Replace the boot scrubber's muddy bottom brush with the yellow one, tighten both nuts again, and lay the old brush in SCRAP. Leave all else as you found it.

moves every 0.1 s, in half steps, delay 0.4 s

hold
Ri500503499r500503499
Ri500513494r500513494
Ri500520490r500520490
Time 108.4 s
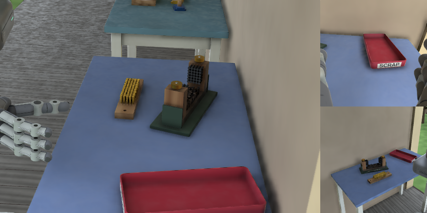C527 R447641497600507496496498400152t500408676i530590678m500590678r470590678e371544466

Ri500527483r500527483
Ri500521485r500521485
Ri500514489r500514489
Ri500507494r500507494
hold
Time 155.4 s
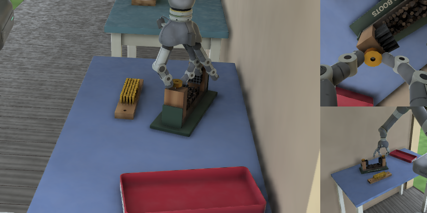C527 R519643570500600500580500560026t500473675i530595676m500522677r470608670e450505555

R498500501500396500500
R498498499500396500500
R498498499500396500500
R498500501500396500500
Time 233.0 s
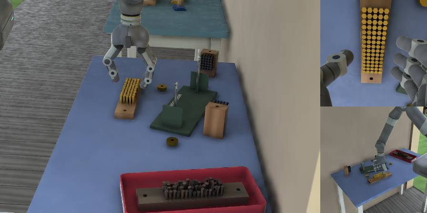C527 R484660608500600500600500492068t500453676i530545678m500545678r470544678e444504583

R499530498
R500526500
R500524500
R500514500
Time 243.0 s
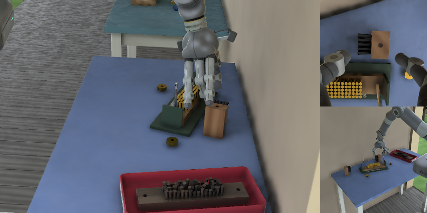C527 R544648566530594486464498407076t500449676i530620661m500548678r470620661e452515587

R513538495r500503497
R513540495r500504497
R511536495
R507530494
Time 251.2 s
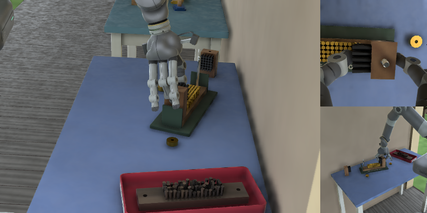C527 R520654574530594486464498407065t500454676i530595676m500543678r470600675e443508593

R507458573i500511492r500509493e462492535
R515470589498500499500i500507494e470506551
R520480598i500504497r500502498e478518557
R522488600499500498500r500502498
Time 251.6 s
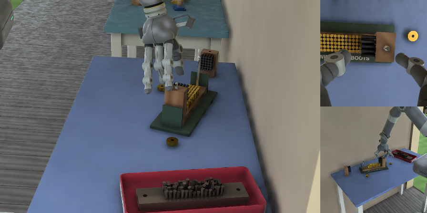C527 R516642579530594486464498407075t500450676i530615665m500548678r470617664e435501595

R523492597
R525494597499500498500r500503497
R526498599
R526502599499500496500
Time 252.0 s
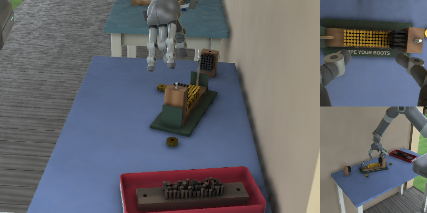C527 R520636599531594485464497407076t500449676i530624657m500549678r470622659e428501604

R529504596r500504496
R529506596
R531510595501498498500
R533514595501498496500
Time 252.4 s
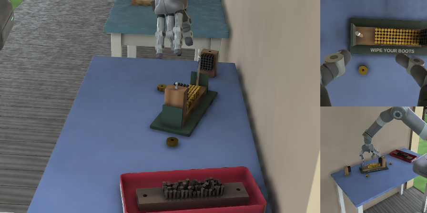C527 R526635621532594485464497407076t500449676i530625657m500549678r470622660e426509616

R533518595
R535522592499500498500
R536532584499500498500
R536538573
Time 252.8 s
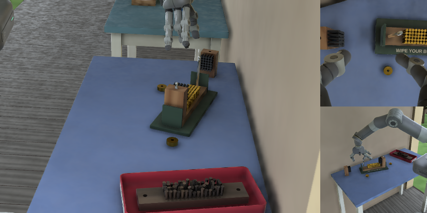C527 R532636642533593484464497407076t500449676i530625657m500549678r470622659e427521626

R531538548501498498500
R524534521
R514520505
hold
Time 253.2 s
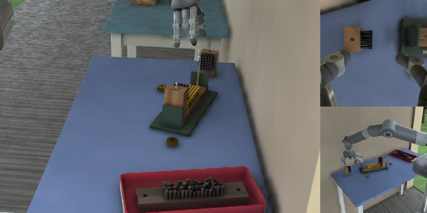C527 R540643662534592483463496407076t500449676i530625657m500549678r470622659e433538633

R500498500501500498500
hold
hold
hold
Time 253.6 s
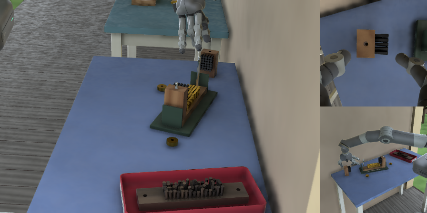C527 R544649666535592483464497407076t500449676i530625657m500549678r470622659e438551633

hold
R499498498
R501498498
hold
hold
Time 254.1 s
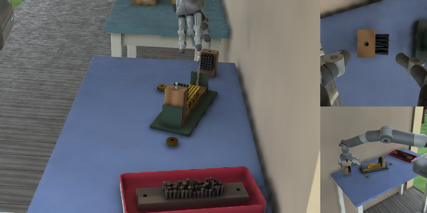C527 R544648666536592484464498407076t500449676i530625657m500549678r470622659e438550633

hold
R503512497
R511528495
R515538494500498500500
R517542493
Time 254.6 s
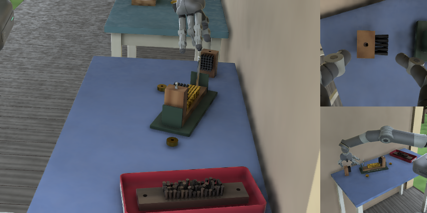C527 R544648666536592484464498407076t500449676i530625657m500549678r470622659e438550633

R515536494
R511530495
R509524496
R507520496
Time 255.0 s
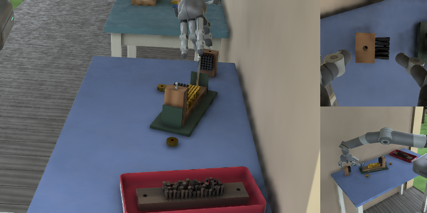C527 R546653665536592484464497407076t500449676i530625657m500549678r470622659e440554633

R505512497
hold
hold
hold
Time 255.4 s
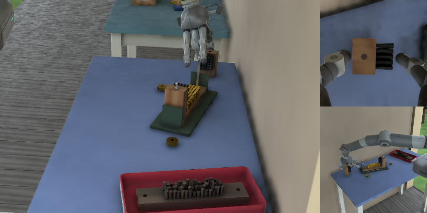C527 R549660664536592484465497407076t500449676i530625657m500549678r470622659e443561631

hold
Rt500504500m500496500r500503497
R498500501t500512500m500488500
Rt500512500m500488500
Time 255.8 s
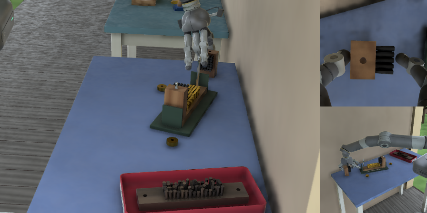C527 R549662664536592484465498407076t500449676i530625657m500549678r470622659e444562631

Rt500511500m500489500r500503497
Rt500504499i500499501m500493498r500502498
Rt500510498i500495504m500480496r500499501
Rt500517496i500493506m500470492r500496503
R500496500t500518496i500493506m500471492r500493505
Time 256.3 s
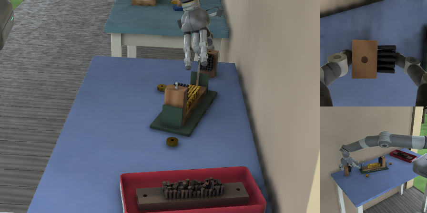C527 R549662664536592484465498407062t500456676i530625657m500541678r470621660e444562631

R500488500t500521495i500492506m500469491r500492506
R499474498i500492506r500492505
R492452492t500521495i500492506r500492505
R481432482i500492505r500492505
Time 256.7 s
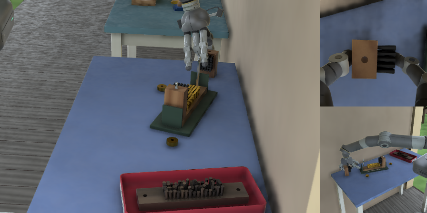C527 R549662664536592484465498407059t500457676i530620661m500540678r470619662e444562631

R464424466i500494504r500492505
R452428453i500497502r500492504
R448436443i500497502r500495502
R447442439i500498501r500497501
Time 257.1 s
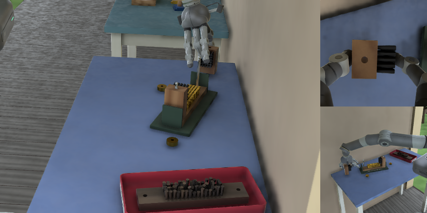C527 R549657663536592484465498406059t500458676i530611668m500540678r470608669e442557632

R446446436i500499500r500496502e458410474
R445448432499502502500
R450450426i500498501
R457454424i500496502
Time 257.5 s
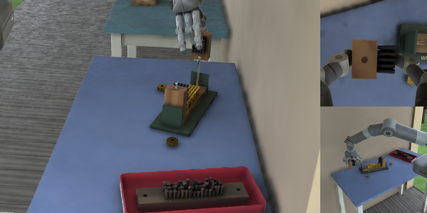C527 R539641654536592485465498406059t500458676i530606672m500540678r470599675e432534631

R473458422
R489466426
R510478444i500497501
R524488465
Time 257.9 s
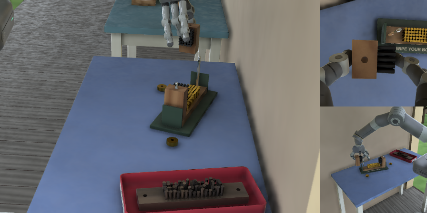C527 R528630639536592485465498406059t500458676i530604672m500540678r470595676e422515624

R519496485i500496501
Ri500496501
hold
hold
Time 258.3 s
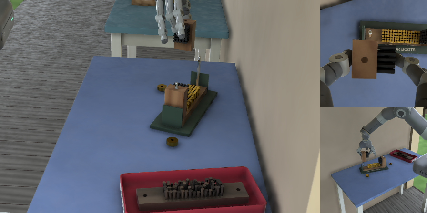C527 R525622624536592484464498407059t500458676i530600674m500540678r470595676e419505617

hold
hold
R521500492
R542502485
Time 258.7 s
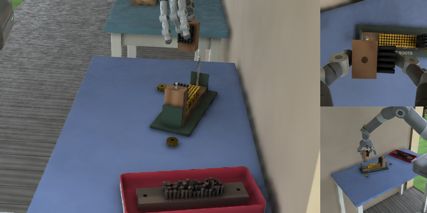C527 R527622622535592484464497407059t500458676i530594676m500540678r470595676e421505616

R545510484500502500500
R536516488
R519516495
R506514498
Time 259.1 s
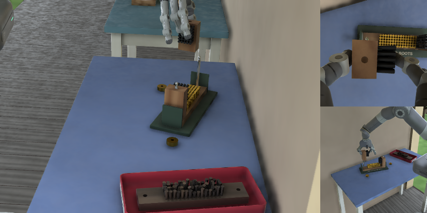C527 R529622622536592484464497407059t500458676i530594676m500540678r470595676e422506616

R499512498
R499512498
R499508498
hold
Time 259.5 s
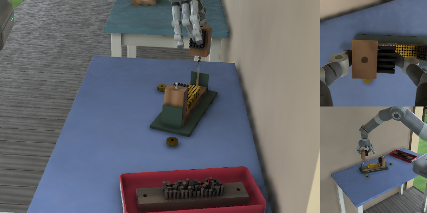C527 R537625619535592483463497407059t500458676i530594676m500540678r470595676e429511616

hold
hold
hold
R501508502
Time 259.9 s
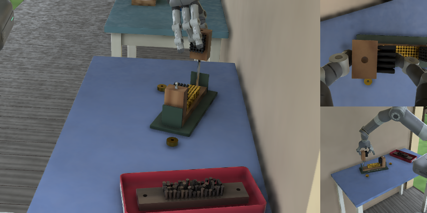C527 R537628619535592483463497407059t500458676i530594676m500540678r470595676e429512616

R499518502
R501522502
R500520500
hold
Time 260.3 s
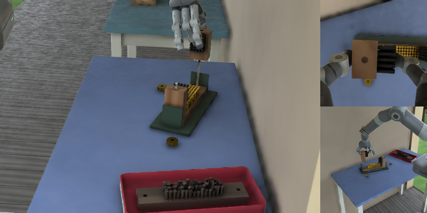C527 R537628619535592483463497407059t500458676i530594676m500540678r470595676e429512616

hold
hold
R499502502
R497498505
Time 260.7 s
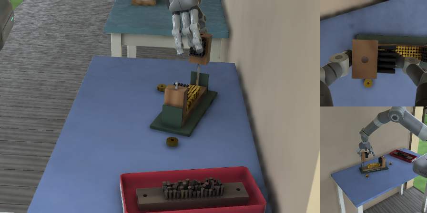C527 R537631619536592483463497407059t500458676i530594676m500540678r470595676e431514617

hold
R498500501
R498502499
R499502498
R501500498
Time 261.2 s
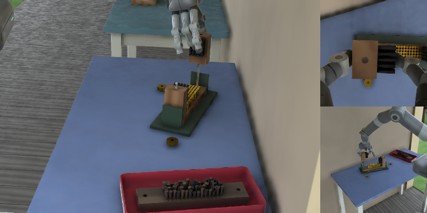C527 R536631619535592483463497407059t500458676i530594676m500540678r470595676e430514617

R503500497
R504500499
hold
R502500501
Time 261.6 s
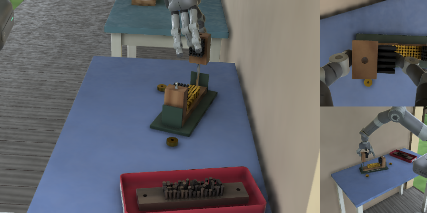C527 R536631619536592483463497407059t500458676i530594676m500540678r470595676e430513617

R501500504
R499498504
R497498505
R497504503
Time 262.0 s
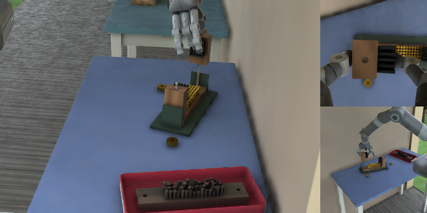C527 R537632619535592483463497407059t500458676i530594676m500540678r470595676e431514617

R499508502
hold
hold
R500498500
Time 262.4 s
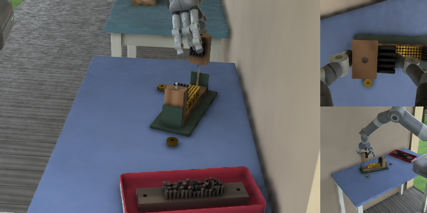C527 R537632619535592483463497407059t500458676i530594676m500540678r470595676e430514617

hold
R500502500
R499524498502500499500
R499548496
R501560498
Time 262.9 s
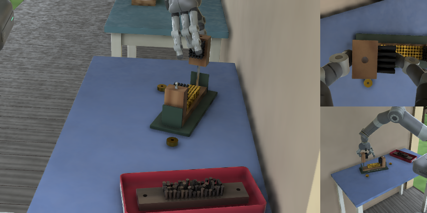C527 R536633619535592483463497407059t500458676i530594676m500540678r470595676e431515618

R501562498
R499554498
R498546499
R499534498
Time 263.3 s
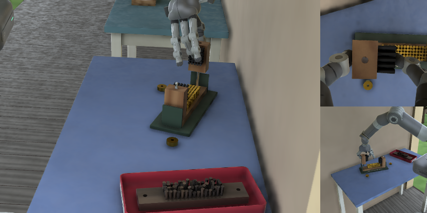C527 R536640619535592484463497407059t500458676i530594676m500540678r470595676e432517618

R499526498
R499514498
hold
hold
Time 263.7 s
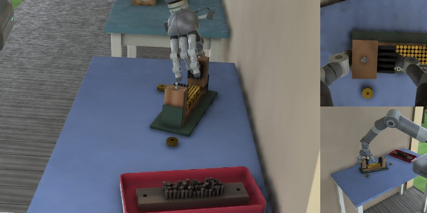C527 R536652619535592484463497407059t500458676i530594676m500540678r470595676e436524621

Rt500515497m500476494
R499500498t500505499m500492499
Rt500499500m500501500
Rt500498500m500502500
Rt500498500m500503500
R498496501t500497500m500504500
R487468505t500494500i500513493m500506500r500514492
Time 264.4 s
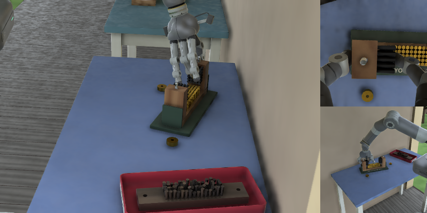C527 R536654619535592484463498407060t500457676i530594676m500540678r470595676e437526621

R478440510499496502500i500517491r500520488
R478438510494476508500t500497500i500521488r500520487e483450474
R485456506487454514500i500514491r500515490e502456460
R491468504482438519500i500511492r500510493
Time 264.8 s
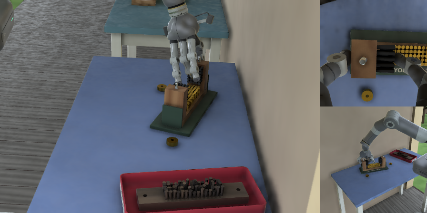C527 R536653618535592484463497407067t500453676i530594676m500544678r470595676e437526621

R486472508481430522500i500509493r500507495
R480478511483426521500
R476486512485424521500r500502498
R474498513485424521500
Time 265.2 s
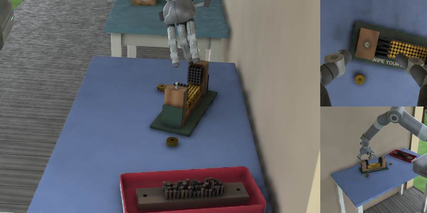C527 R532642620532593486488489401075t500450676i530617663m500548678r470620661e433516616

R474504513487424520500r500503497
R474512513489422520500
R476516510491422519500
R478520510492422519500
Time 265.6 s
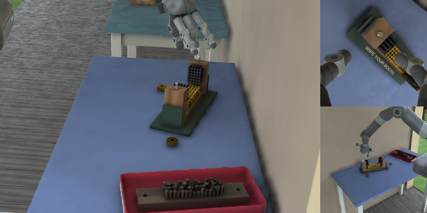C527 R527638623525596489545478414075t500450676i530624657m500548678r470622659e436510607

R480520509494422516500
R482522509496422516500r500504496
R481526507496422516500
R483528506498422515500
